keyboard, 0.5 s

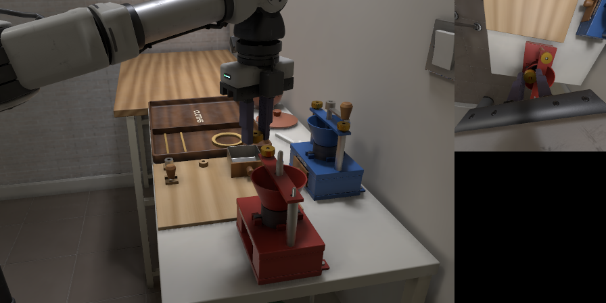R 45 263 606, -1 100 1, 83 0 56, 24. Camera 1328, 0 44 90, 100 1 0

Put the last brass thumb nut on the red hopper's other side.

> d39 r18 s72 q20 x24
